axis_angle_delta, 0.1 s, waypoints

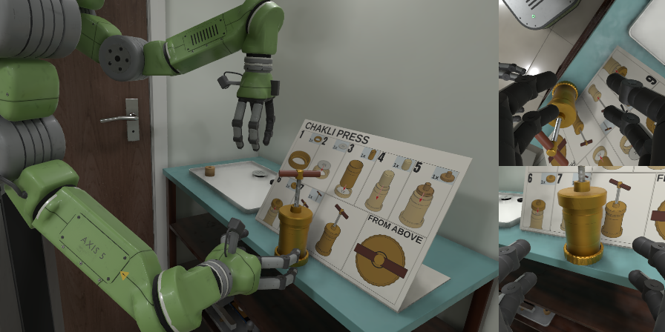R 383 -112 65, 70 69 -17, 70 -71 0, 96, tips 19 -56 146, 18 56 147, -18 56 146, -18 -56 147. L 389 70 238, 0 0 -100, 56 83 0, 46, tips 18 31 147, 18 -31 147, -18 -31 146, -18 31 147. Base. Camera 219 -666 411, 21 93 -29, 98 -20 5

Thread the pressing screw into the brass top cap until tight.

done
